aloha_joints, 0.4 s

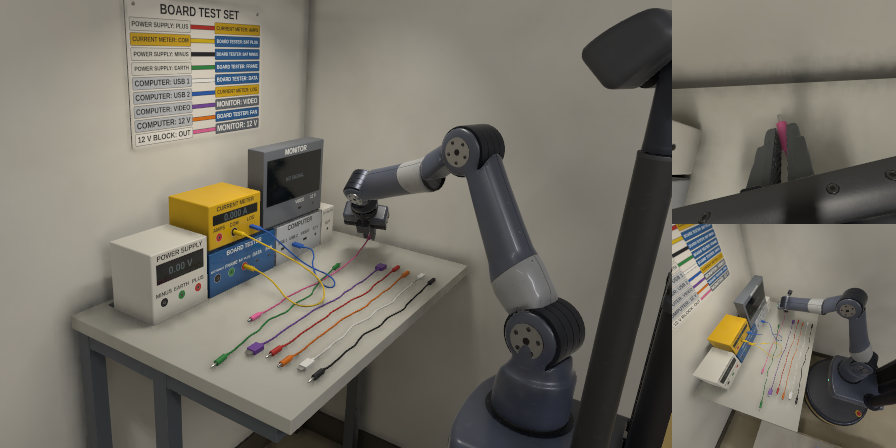R joints 18 40 71 -44 53 79, 591 -298 54, 18 -64 -75, -96 -28 0, 9. Torso joints 275. Base. Camera -85 1008 569, 49 -81 -32, -85 -53 6
[0.308, 0.694, 1.238, -0.769, 0.916, 1.375, 0.08, 0.275, 0.000, 0.000, 0.000]

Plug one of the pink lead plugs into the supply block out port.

[0.368, 0.596, 1.340, -0.651, 0.680, 1.016, 0.00, 0.275, 0.000, 0.000, 0.000]
